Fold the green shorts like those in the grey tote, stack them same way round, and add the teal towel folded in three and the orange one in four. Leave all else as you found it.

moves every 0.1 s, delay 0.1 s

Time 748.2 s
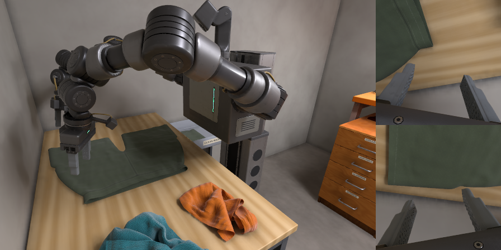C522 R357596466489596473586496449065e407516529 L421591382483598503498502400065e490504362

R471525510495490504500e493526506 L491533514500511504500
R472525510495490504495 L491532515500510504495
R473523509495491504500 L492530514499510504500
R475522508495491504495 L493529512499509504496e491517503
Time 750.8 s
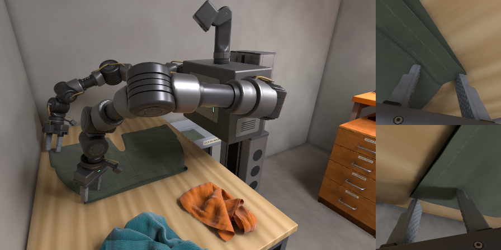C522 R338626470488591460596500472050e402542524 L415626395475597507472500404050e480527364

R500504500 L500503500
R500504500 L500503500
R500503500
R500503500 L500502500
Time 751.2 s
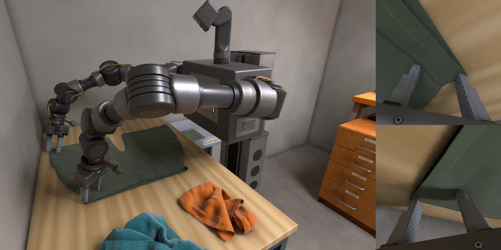C522 R338627470488591460596500472050e402543523 L415627395475597507472500404050e479528364

R500504500 L500502500
L500503500
R500503500
R501503500500500500494 L500503501500500500494
R502504499
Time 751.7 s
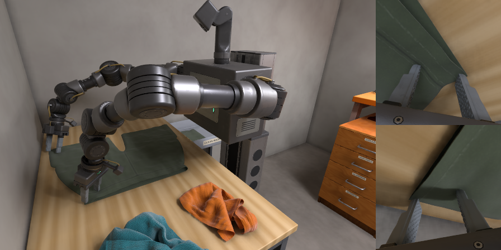C522 R338627470488591459596500472050e402543524 L415628395475596507472500404050e479528364

R503504499500500500490 L501503503500500499490
R503503499500500499490 L501503503500500499493
R502503500500500500490 L501503502500500500490
R502504499 L501503502
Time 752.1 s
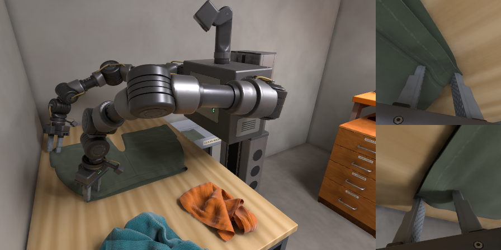C522 R339627470488590459596500472040e402543524 L415628396475597507472500404037e479528364

R502504500501500500494 L501503502500500500494
R503504500 L501503503
R502504500501500500494 L500503503500500499494
R502504500 L501503503
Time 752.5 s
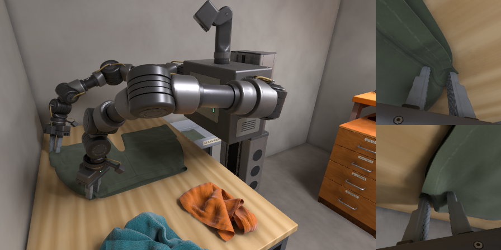C522 R340627469488590459596500472019e402542526 L416628397474596507472500404019e479528364

R502504500500500499493 L500503503500500499493
R503504500 L501503503
R502504500500500500496 L500503502500500500496
R503504500501500500500 L501503503
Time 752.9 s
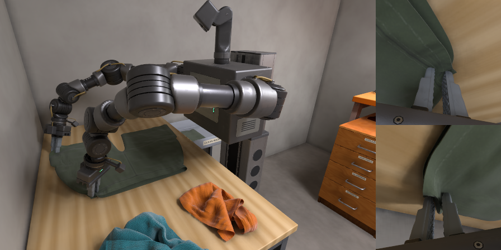C522 R341627469488590459596500472007e403542526 L416628398475597507472500404008e479528365

R502504500501500500495 L501503503501500500495
R503504500 L501503503
L500503502
L500503502500500499500
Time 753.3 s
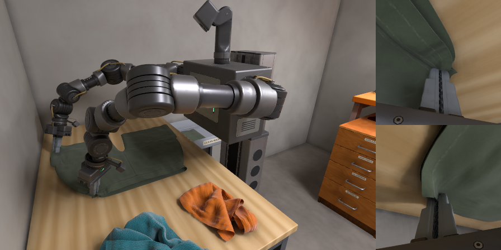C522 R342627469488590459596500472003e403542527 L416627399474596507472500404002e479528365

hold
hold
hold
hold
R502499501501499500500 L501500501500501500500
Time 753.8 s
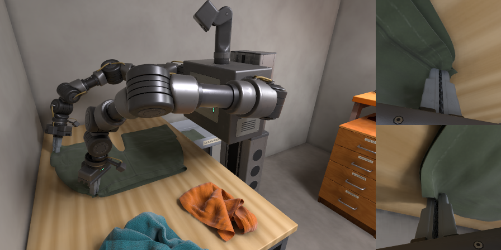C522 R342627469488590459596500472003e403542527 L416627399475597507472500404002e478528365

R502493501502498500500 L501497502499502499500
R503488502502498501500 L502494502499503499500
R504484502502497501500 L502491502499503499500
R505483503502497502500 L503490501499503500500
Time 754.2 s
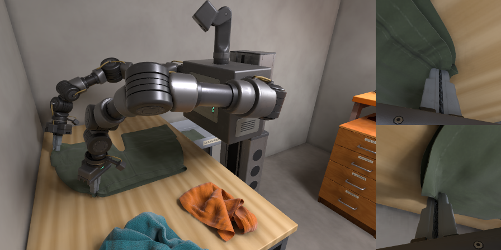C522 R343624469488591461597502475003e403538529 L417625400476597507469499405002e479526366

R505481503502497502500 L503490501498503500500
R506481504502498501500 L503490501498503500500
R506481503502497501500 L503490502499503499500
R508480504503495502500 L503490502498505499500
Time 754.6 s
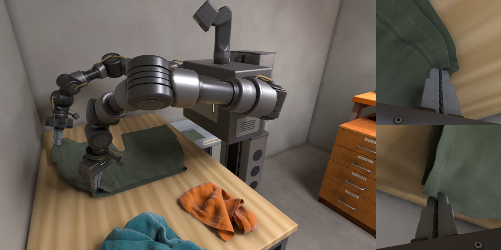C522 R345616470488592463598504479003e404533531 L418621400477597506465497406002e479523366

R508478505504493503500 L504491502497507498500
R510476506505492503500e504483507 L504490503497509497500
R511475506505492503500 L504489503497509497500
R513474507505492504500 L505490502497509497500
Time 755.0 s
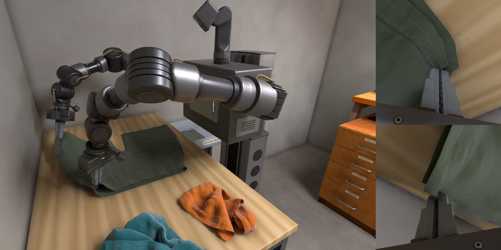C522 R349607472487594467599509489003e405526534 L419617401480598504455495411002e479519369

R513472507505491504500 L506490502497509497500
R514472508505491503500 L506490503497509498500
R515473509505492503500 L506490503497508498500
R516475509505492503500 L506490503496508497500e500487511
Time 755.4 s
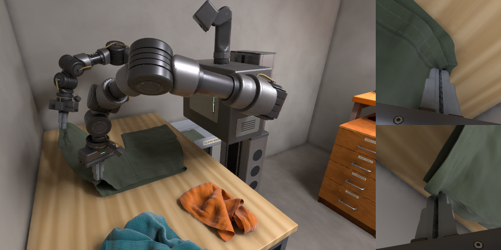C522 R354597475487595471599514500003e407519537 L421614402483599503445493417002e479516371

R516477509506492503500e506487510 L505490503497509497500e500486512
R517478509506491502500 L506490504498510497500e501488509
R517480510507491501500 L506491504499510496500
R519480510507490501500 L507491503499510496500
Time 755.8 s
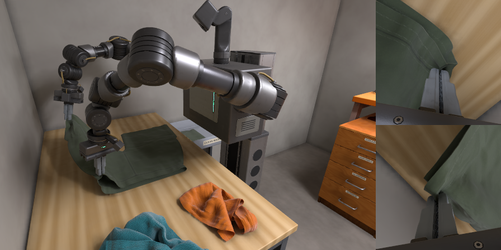C522 R362587479486597478597517514003e411512541 L424610404488599501433493426002e480510375

R520480511507490501500 L507491503499510496500
R521481512507491501500 L508491504499510496500
R521482513507491500500 L508491505499510496500
R522483513507490500500e512479505 L508491504499510496500
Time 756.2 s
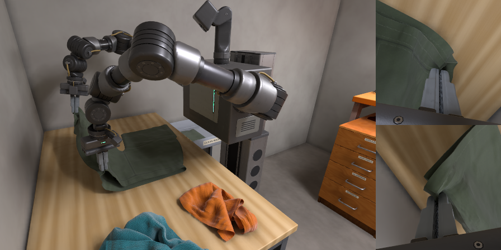C522 R370580484487598485594517528003e414505544 L427606405494600501423496436002e480507378

R523484513507490500500e513478506 L509492504499510496500
R525483514507490501500 L509492504499510496500
R524485513507491501500 L509492504499509496500
R516491509 L506495503500506497500
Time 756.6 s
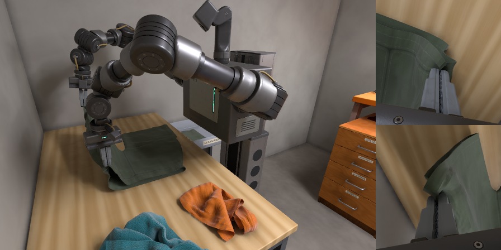C522 R379573489488599492589514542003e419498547 L430603407499600500415499447001e481503380

R506497504502498500500
L500500499
hold
hold
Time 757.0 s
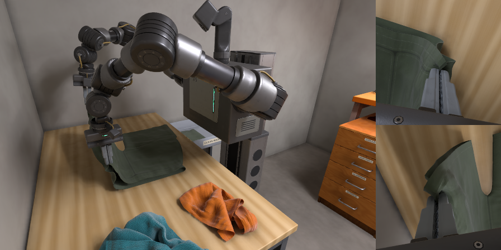C522 R381573490488599493589514544003e420497547 L430602407500600501414501449001e481503381

hold
hold
hold
hold
hold
